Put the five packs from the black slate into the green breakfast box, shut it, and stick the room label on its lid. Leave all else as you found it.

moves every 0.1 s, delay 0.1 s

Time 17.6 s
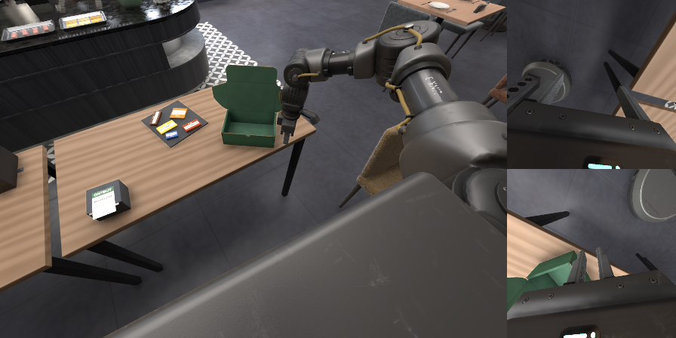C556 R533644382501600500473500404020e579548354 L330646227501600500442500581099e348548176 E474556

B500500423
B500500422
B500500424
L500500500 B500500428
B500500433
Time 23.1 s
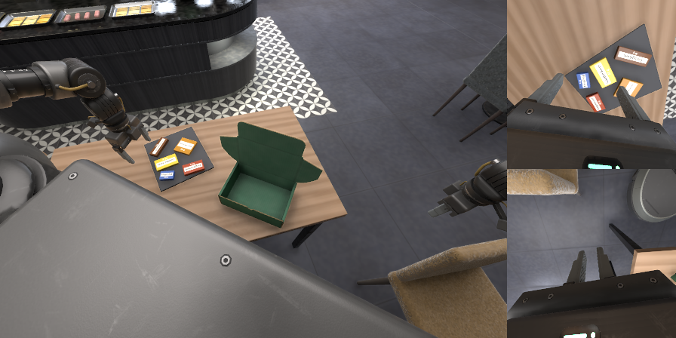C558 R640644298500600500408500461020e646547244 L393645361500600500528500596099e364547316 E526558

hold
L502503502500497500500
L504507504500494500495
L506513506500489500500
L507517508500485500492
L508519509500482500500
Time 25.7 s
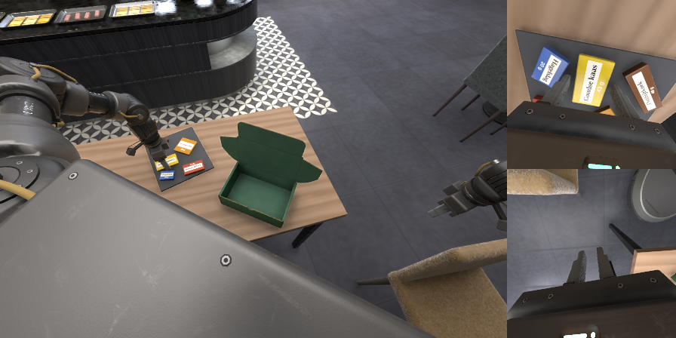C558 R640644298500600500408500461020e646548244 L402680371500600499456501590076e384562336 E526558

hold
hold
L500499500500500500480
hold
L500500500
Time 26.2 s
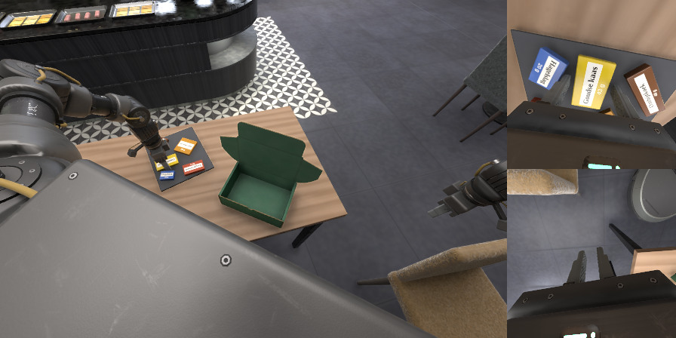C558 R640644298500600500408500461020e646548244 L402680371500600499456501590065e384562336 E526558

hold
L500499500
L500495500
L500489500
L500481500
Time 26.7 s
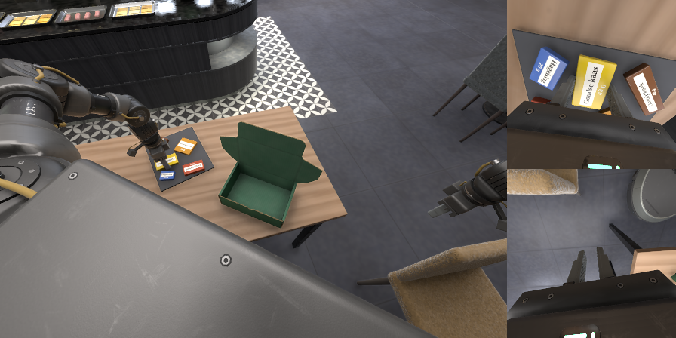C558 R640644298500600500408500461020e646548244 L402679371500600499456501590058e384562336 E526558

L500475499
L500477500
L500484499
hold
L500498500
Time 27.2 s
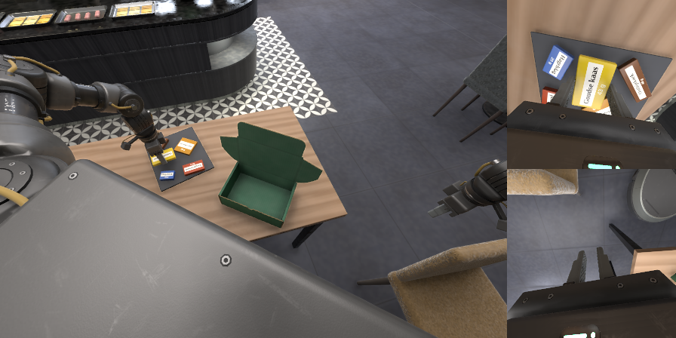C558 R640644298500600500408500461020e646548244 L402669371500600500456500590058e380557333 E526558

hold
hold
hold
L505498498501501501500
L512496495501502501500
L524493489501505500500
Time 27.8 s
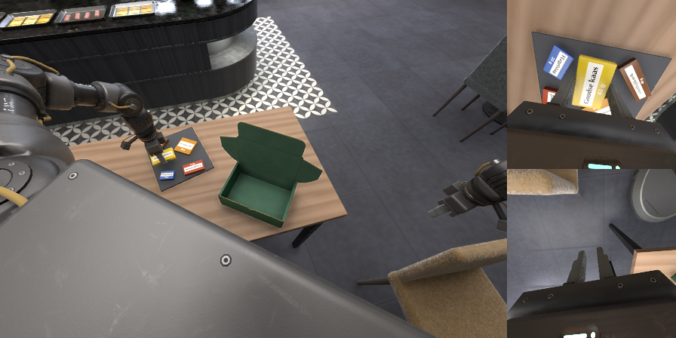C558 R640644298500600500408500461020e646548244 L403669370500600500457500590058e380556333 E526558

L535491484500507500500e505496505
L543489481500509500500e509494509
L547487479500511500500
L549487478499512500500
L549487478499511500500
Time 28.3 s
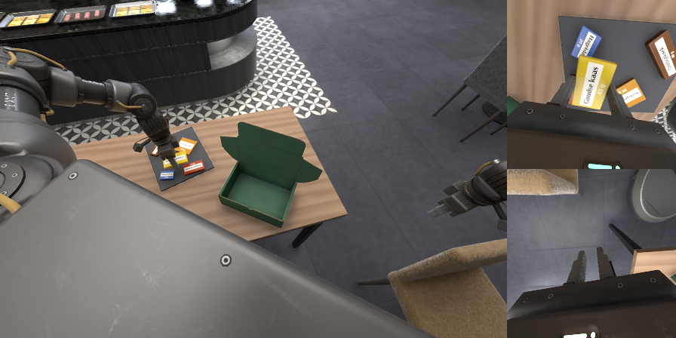C558 R640643298500600500408500461020e646547244 L423663361500600501471499596058e384554338 E526558

L549488478499511500500
L550488478500511500500e530497521
L550489477500511500500
L549491477500511500500
L550493477500511500500
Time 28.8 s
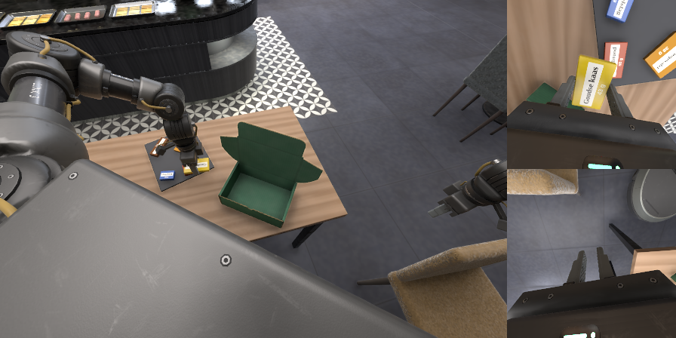C558 R640644298500600500408500461020e646548244 L449657349499600501491499600058e401554348 E526558

L550495477500512500500
L550497477500512500500e554502519
L550498477500511500500
L550499477500511500500
L550500476500511499500
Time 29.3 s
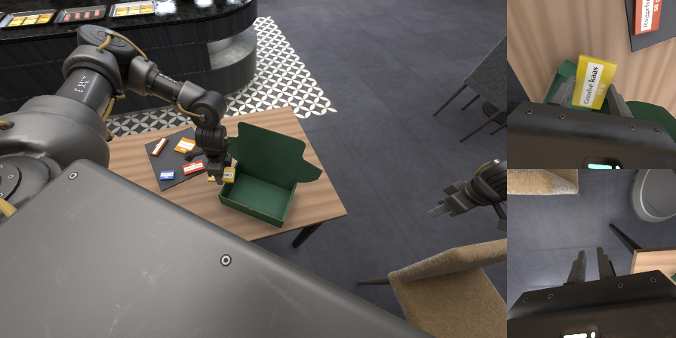C558 R640644298500600500408500461020e646547244 L475655337499600502511499599058e430557356 E526558

L549500477500511499500
L550500477500511500500e562505499
L550501477501511500500e562503496
L548504477501511500500e559506491
L541516481501509500500e547514489
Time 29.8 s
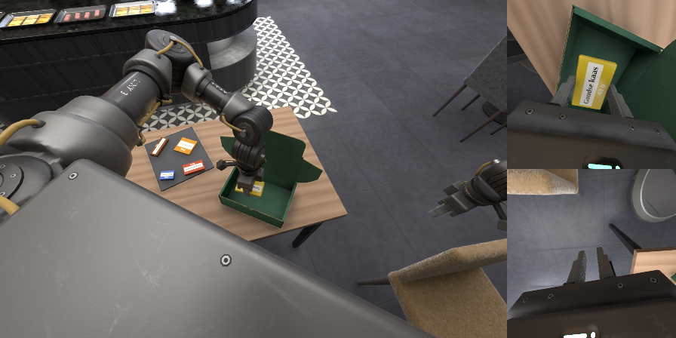C558 R640644298500600500408500461020e646547244 L499656326500600502529498596058e455559356 E526558

L531529485500507499500
L518540492500504499500
L505544498
L500540501
L499532500
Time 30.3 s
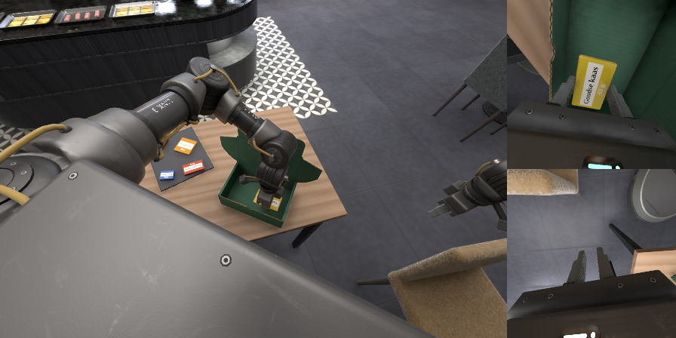C558 R640644298500600500408500461020e646547244 L512674320500600503539498592058e470575349 E526558

L499521500
L499513500
L500506501
L500503500500500500512
hold
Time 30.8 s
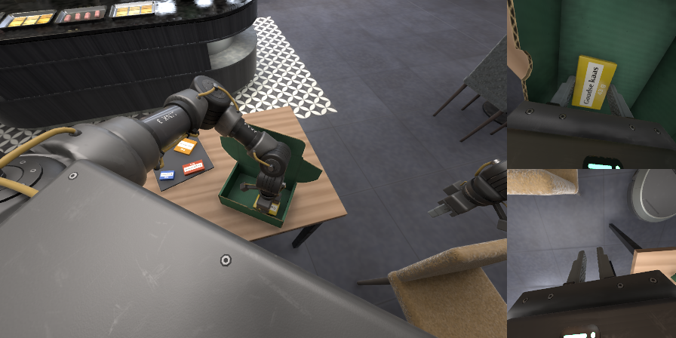C558 R640644298500600500408500461020e646547244 L512682320500600503539497592058e469579348 E526558

hold
hold
hold
hold
L499494500e502493502
L499487500
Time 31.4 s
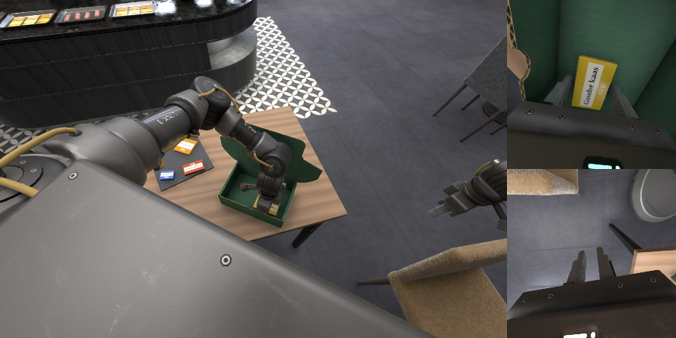C558 R640644298500600500408500461020e646547244 L512682320500600502539498592070e469580347 E526558

L500474500
L499463500
L495453502500499500500
L488453505500497500500
L475464512500494500500e475470513
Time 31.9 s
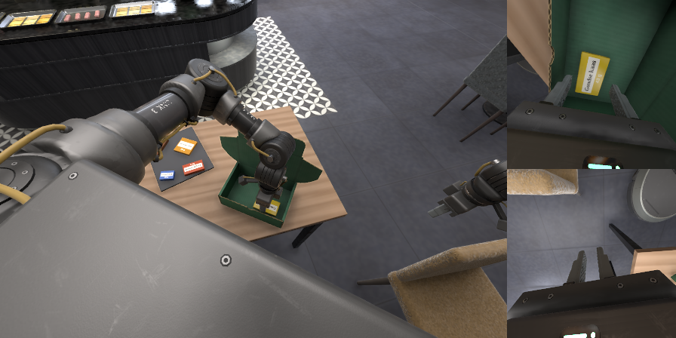C558 R640644298500600500408500461020e646548244 L511667320501600503539497592070e469569351 E526558

L461478518499490501500e460477513
L453490522499488500500
L450496523499487500500
L449499522499487500500
L450499522499487500500
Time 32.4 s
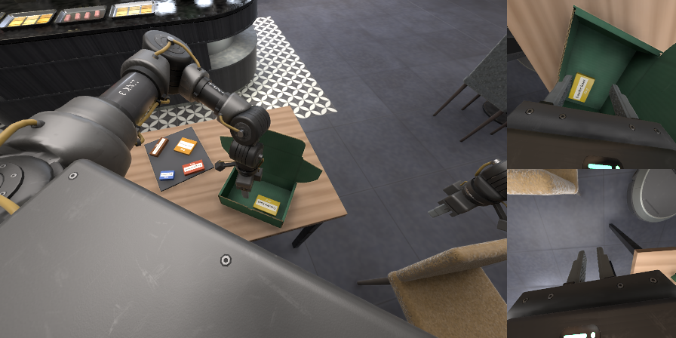C558 R640644298500600500408500461020e646547244 L490656330501600502520498598070e440558357 E526558

L450499522499487500500e440492494
L451499522500488500500
L452501524500487500500
L452504525499487500500
L453509526499487500500
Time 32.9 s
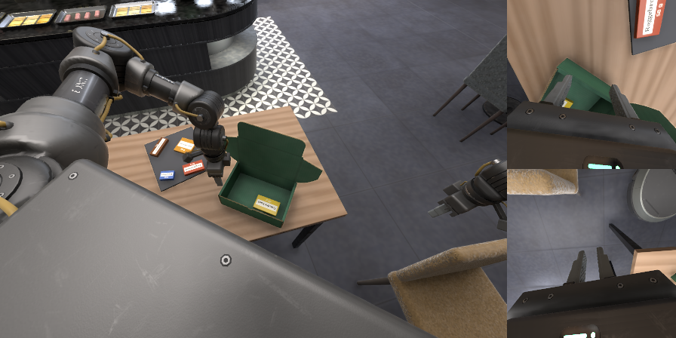C558 R640644298500600500408500461020e646547244 L464656342501600501497499600070e410556352 E526558

L455512527500487500500e461498483
L457516528500487500500
L460519529500487500500
L463520526500488501500
L469518523501490501497
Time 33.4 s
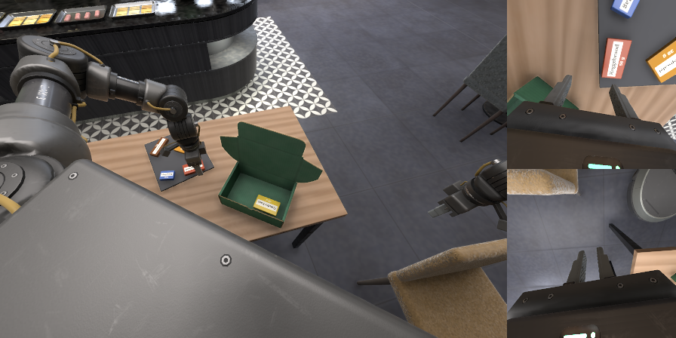C558 R640643298500600500408500461020e646547244 L444663356501600500475500597070e396556345 E526558

L478514517501492500497
L487509511501495500497
L494503505
hold
L501500500500500500500
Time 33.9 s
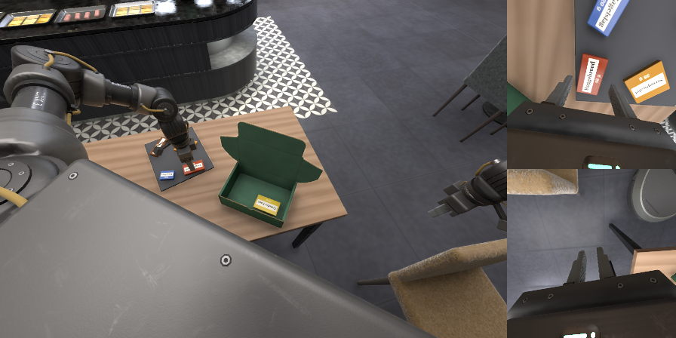C558 R640643298500600500408500461020e646547244 L433669364500600501464499593067e392559342 E526558

L501500500
hold
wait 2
L500499499500500500504
L501500499
L501505500
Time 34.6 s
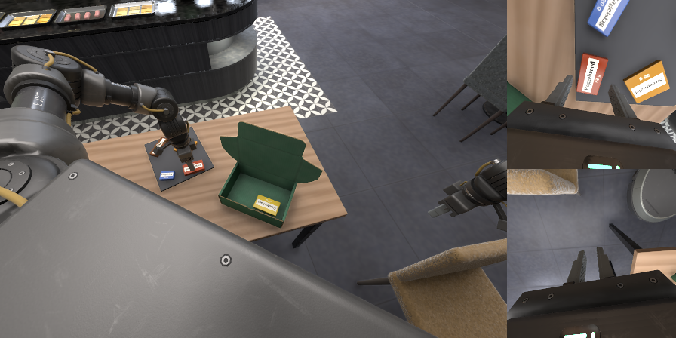C558 R640644298500600500408500461020e646547244 L433669363500600501464499593067e392559342 E526558

L500512500499500500497
L500519499499500500497
L500523500e509511503
L500521500500500500497e509510503
L500515500e505508501
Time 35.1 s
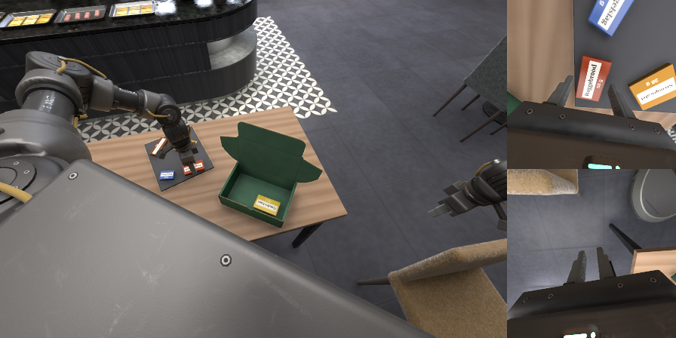C558 R640644298500600500408500461020e646547244 L434677363500600500464500593068e396564344 E526558

L499508499501500500497e503504501
L500502500501500500497e500501500
L500500500500500500497
L500500500500500500497
L500500500500500500497
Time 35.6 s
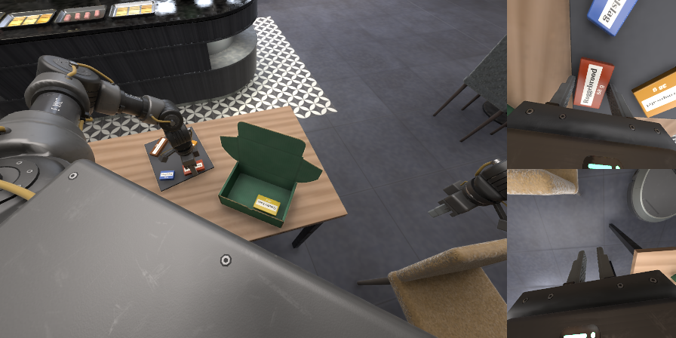C558 R640643298500600500408500461020e646547244 L434680363500600500464500593059e397565344 E526558

hold
L500499500500500500497
hold
hold
L500500500500500500496
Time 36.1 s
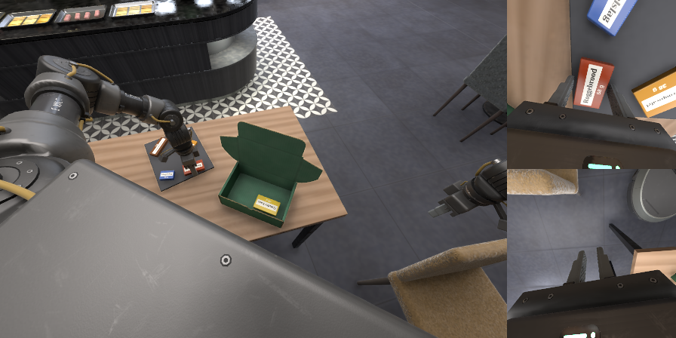C558 R640643298500600500408500461020e646547244 L434680363500600500464500593062e397565344 E526558

hold
hold
L500500500500500500497
hold
L500500499500500500497
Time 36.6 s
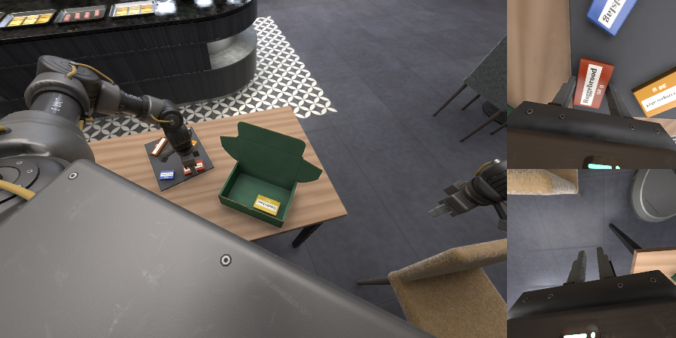C558 R640643298500600500408500461020e646547244 L434680363500600500464500593055e397565344 E526558

hold
L499500500500500500497
hold
hold
L500499500
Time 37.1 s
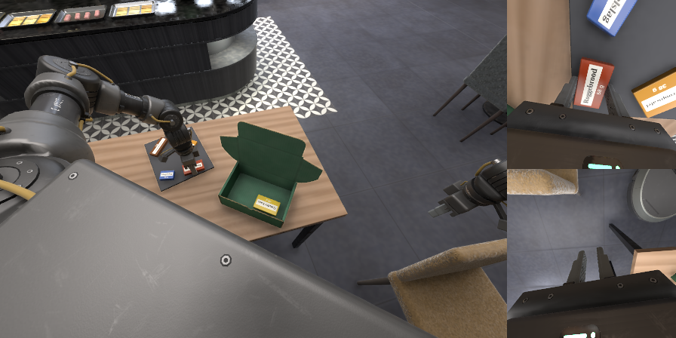C558 R640643298500600500408500461020e646547244 L433680363500600500464500593051e397565344 E526558

L500495500
L500489500
L500481500
L500475500
L500477499
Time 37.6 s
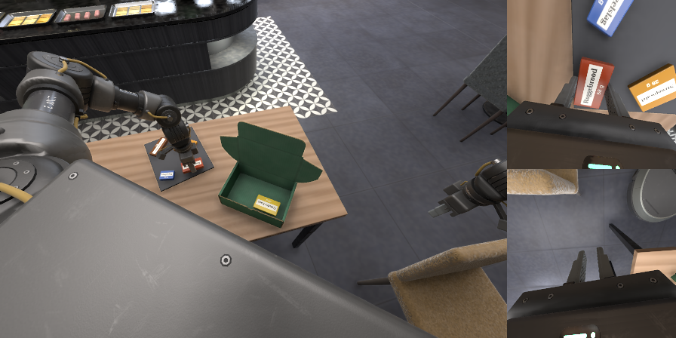C558 R640643298500600500408500461020e646547244 L434673363500600500464500593051e394561343 E526558

L500485499
L501493500
hold
hold
hold
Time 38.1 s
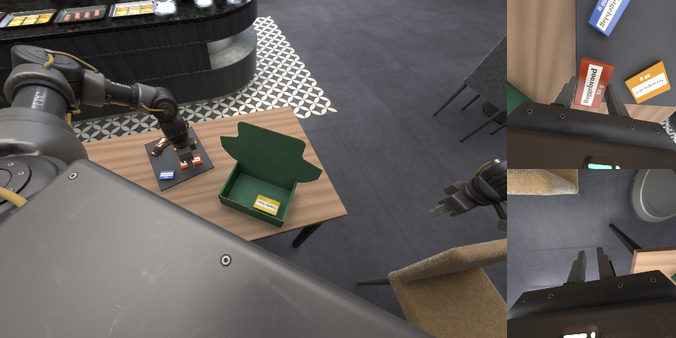C558 R640643298500600500408500461020e646547244 L434669363500600500464500593051e392559342 E526558

hold
L504496496500502500500
L509492492500504500500
L519486485500508500500e506492505
L529482478500513500500
L537479473500516500500
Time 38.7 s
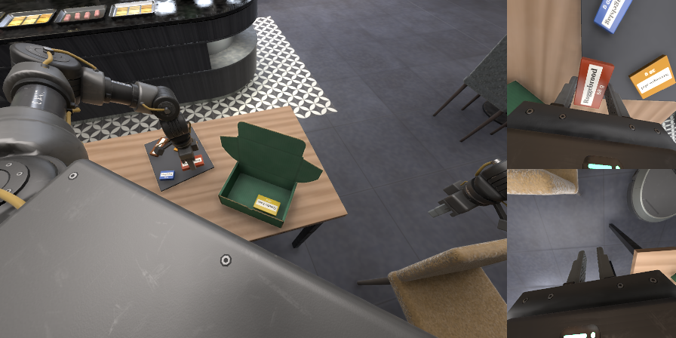C558 R640643298500600500408500461020e646547244 L439665359500600500472500596051e395556344 E526558

L541479471500518500500
L544482471500519500500
L546485471500519500500e541496519
L548490471500519500500e550497520
L549494473500518500500
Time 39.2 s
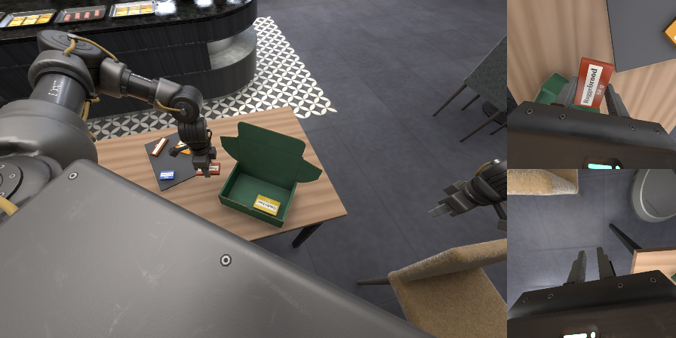C558 R640643298500600500408500461020e646547244 L459656345500600501501499600051e407555351 E526558

L550498474501518500500
L550502475501518500500
L544514478501516499500
L535527483500513499500
L520539489500507500500e527531495
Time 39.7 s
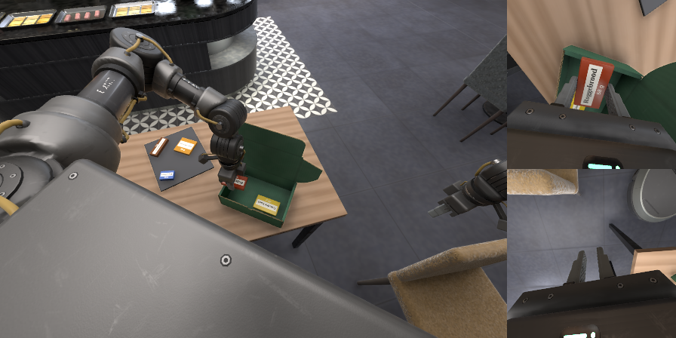C558 R640644298500600500408500461020e645547244 L485659331501600502535498594051e440562357 E526558

L508544496e513531493
L500541499e503528493
L499532500500500499500e499521494
L499522501
L500514501
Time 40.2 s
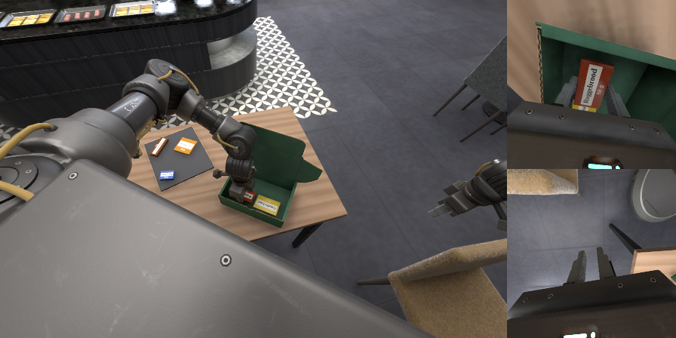C558 R640643298500600500408500461020e646547244 L489678329501600502539498592051e444575353 E526558

L500507500
L500502499500500500512
L500500500
hold
hold
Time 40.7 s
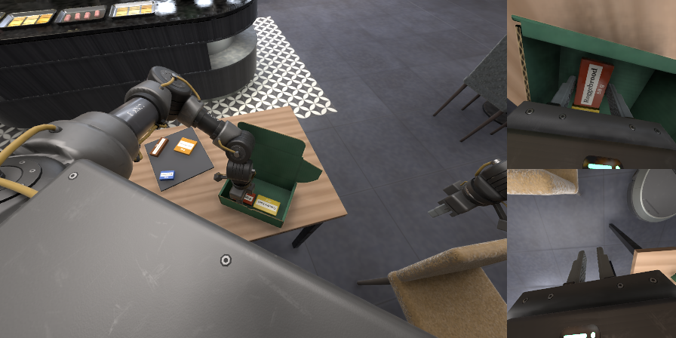C558 R640644298500600500408500461020e646547244 L489681329501600502539498592063e444576353 E526558

hold
hold
L499494500501501500500
L499486499
L499472499
L499460500
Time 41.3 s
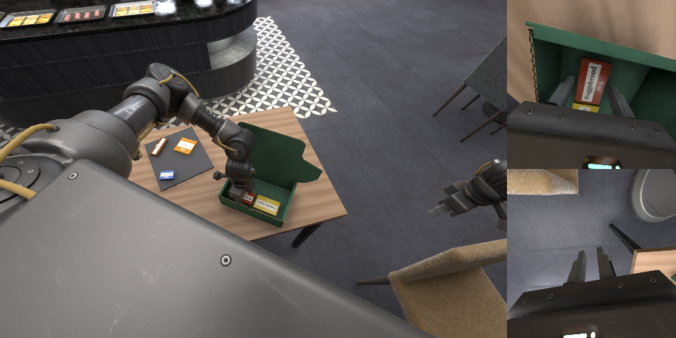C558 R640644298500600500408500461020e646547244 L489677329501600503540497592063e444575353 E526558

L493453504500503501500
L484453508499507501500e482461508
L469466515499512501500e463467504
L457482521499516501500e449478498
L451494524499519501500e442486493
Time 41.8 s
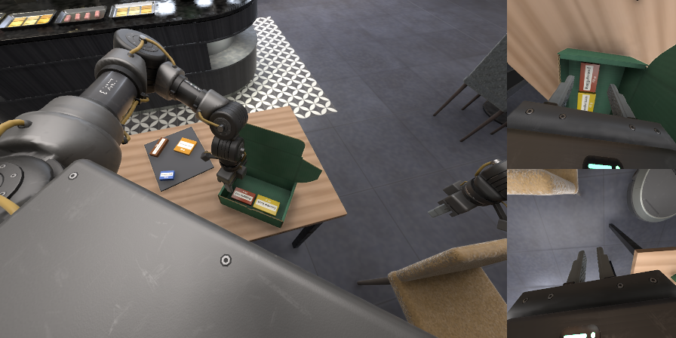C558 R640644298500600500408500461020e645548244 L480657334501600502551498586063e435558357 E526558

L450498525499519500500e442488488
L451500525499519500500
L452501526499519501500
L454503527500519501500
L454505529500519501500
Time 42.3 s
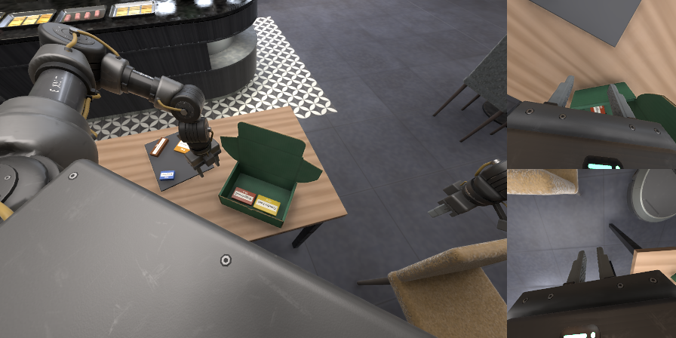C558 R640644298500600500408500461020e646547244 L453656349500600500579500561063e402552349 E526558

L454507529500519500500
L455508530500520500497
L455509530501520500500
L456509530501519500500
L456509530501519500500
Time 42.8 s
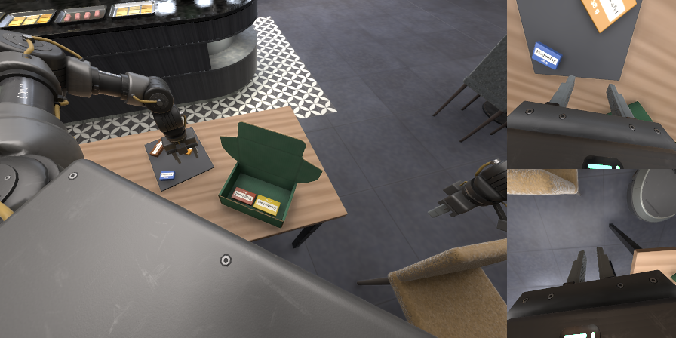C558 R640644298500600500408500461020e646547244 L432660363500600500594500534060e390552342 E526558

L456509531500520501500
L456509531500520501500
L456509531501519500495e496509496
L455509531501519500500
L456509530500519500500
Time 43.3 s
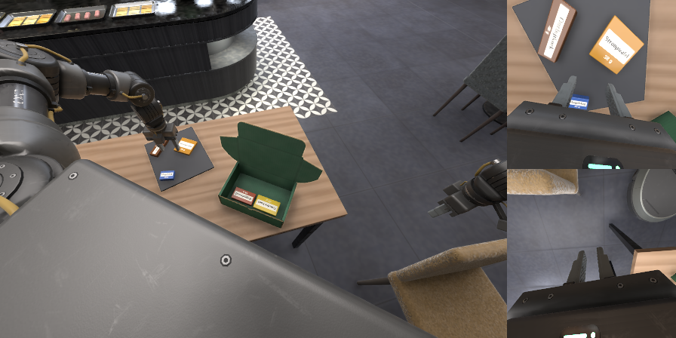C558 R640644298500600500408500461020e646547244 L408665379500600500600500500055e386554338 E526558

L460508529501518500500
L463507526501517501500
L473505519501512501500
L482503512500508501500
L492501506
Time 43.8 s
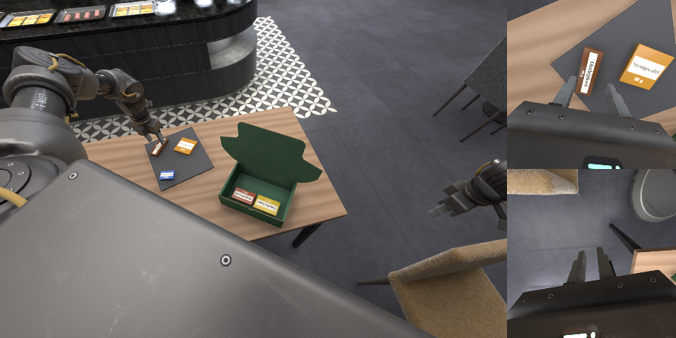C558 R640644298500600500408500461020e646547244 L390669392500600500596500473055e391559342 E526558

hold
hold
L500506500
L499512500
L499520499
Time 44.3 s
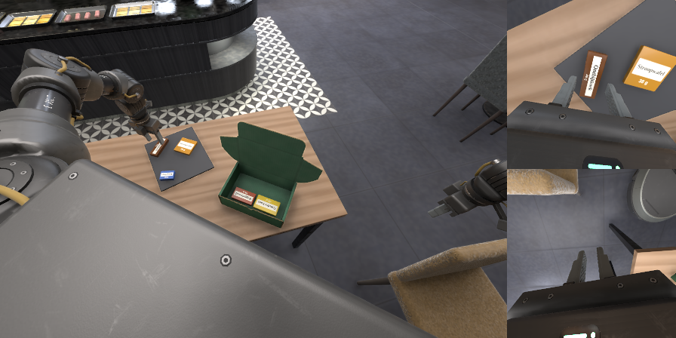C558 R640644298500600500408500461020e646547244 L389670393500600500596500471055e393561343 E526558

L500524499
L501522499
L500515500501500500500
L500508500
hold
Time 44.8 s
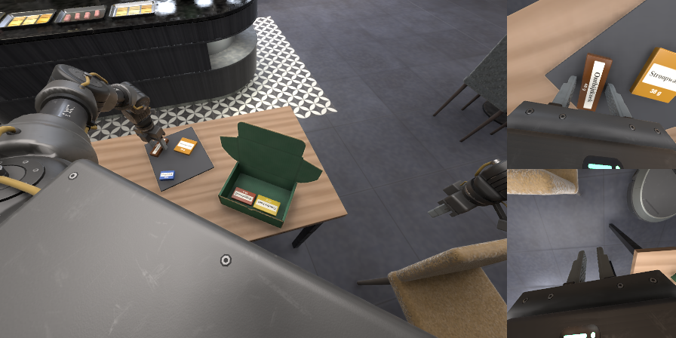C558 R640644298500600500408500461020e646547244 L389680392500600500596500471055e398570343 E526558

hold
L500499500500500500480
hold
hold
hold
hold
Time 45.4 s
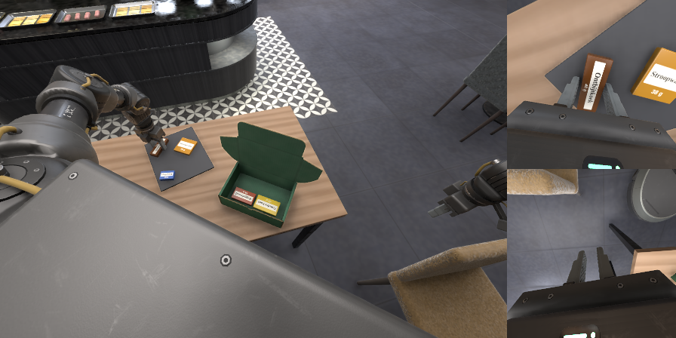C558 R640644298500600500408500461020e646547244 L389680393500600501596500471038e398570343 E526558

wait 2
L500495500
L500489500
L500480499
L500474499
L500477499
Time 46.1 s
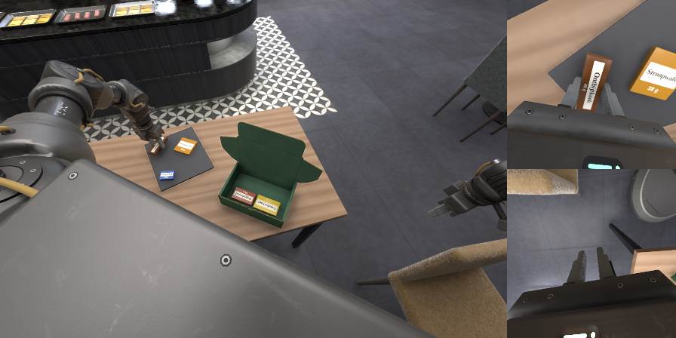C558 R640644298500600500408500461020e646547244 L389675392500600501596501471038e394564342 E526558

L500484500
L500492500
hold
hold
hold
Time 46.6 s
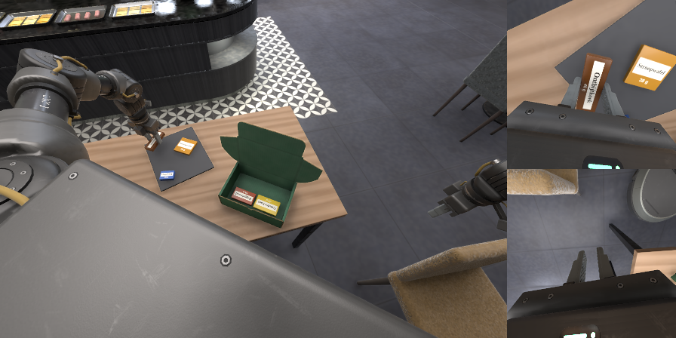C558 R640644298500600500408500461020e646547244 L389669392500600501596500471038e392561342 E526558

hold
L506498497500498500500
L513496492500495499500
L524494484500492499500
L533492477499488500500
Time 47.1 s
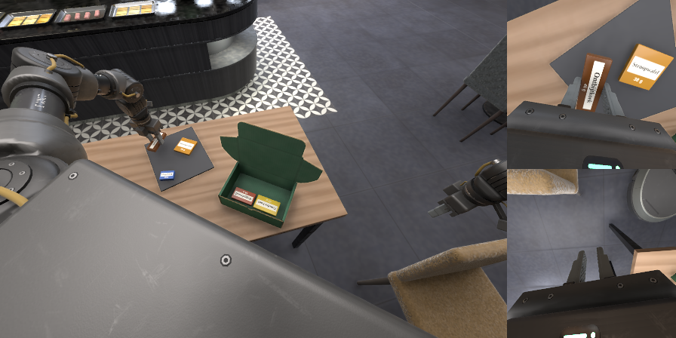C558 R640644298500600500408500461020e646547244 L392668390500600501597500476038e391560341 E526558

L541490472499486500500
L545490469500484500500
L546490468500484500500
L547490468499484499500
L547490468499483499500
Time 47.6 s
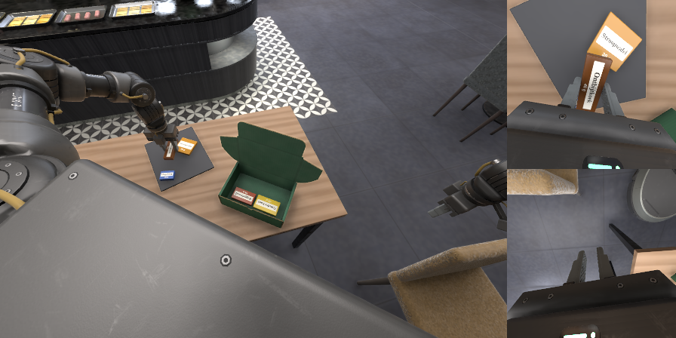C558 R640644298500600500408500461020e646547244 L414664375500600501600500502038e384556337 E526558

L546490467499483500500
L546490467500484500500
L546490468500484500500
L547491469499483500500e523501516
L548491469499483499500e529502518
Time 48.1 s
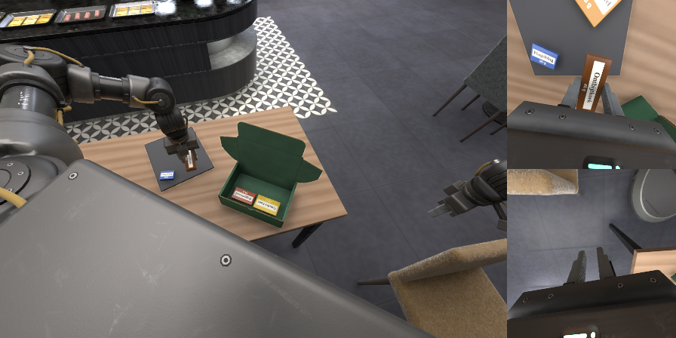C558 R640644298500600500408500461020e646547244 L438658358500600501595500531038e388557340 E526558

L548492471500483499500e533505518
L549493471500483500500e539506520
L550495472499483500500e547506521
L551497473499483500500
L551498475500483500500
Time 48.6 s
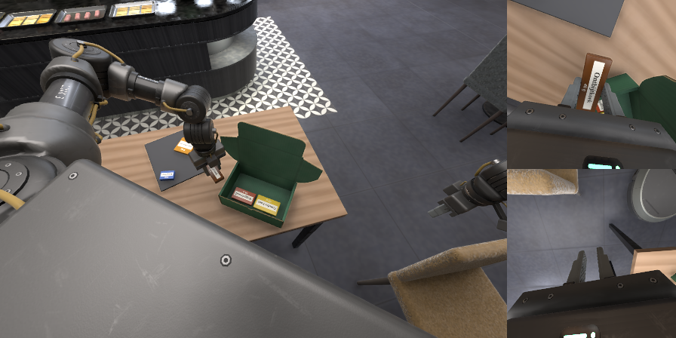C558 R640644298500600500408500461020e646547244 L464655343500600500581500558038e407559350 E526558

L552499476500483499500e560504514
L552500476500483499500e566499511
L551499476500484500500e564500507
L552499476500484500500e567498502
L552501476500483499500e567496497
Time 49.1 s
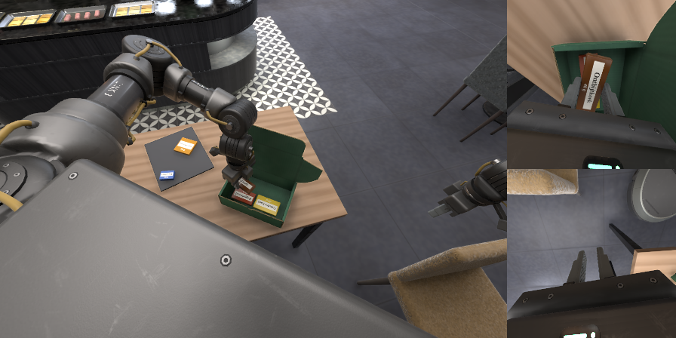C558 R640644298500600500408500461020e646547244 L494655329500600501558499581038e446561357 E526558

L549507478501484499500
L545515480501485499500
L530529486500490500500
L514540493500495500500
L503540498
